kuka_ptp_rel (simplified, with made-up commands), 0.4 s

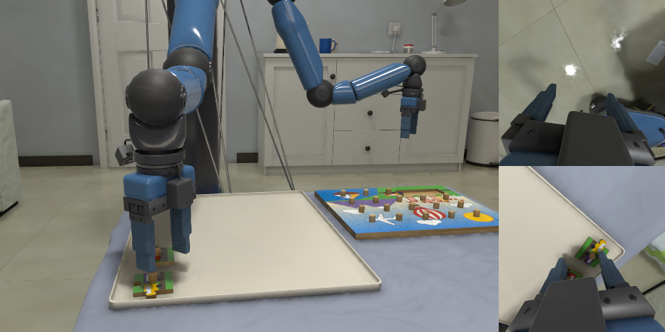R joints 58 42 51 0 -93 -57, 392 -714 49, 0 0 -100, -1 -100 0, 62. L joints 28 17 96 0 -113 -28, 473 427 72, 0 0 -100, 0 -100 0, 94. Torso joints 327. Base. Camera 811 -1152 322, -51 82 -24, 85 53 0

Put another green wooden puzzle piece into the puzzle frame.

R: PTP_REL {A1 1.49, A2 4.08, A3 -8.04, A4 0.30, A5 3.51, A6 -1.21}
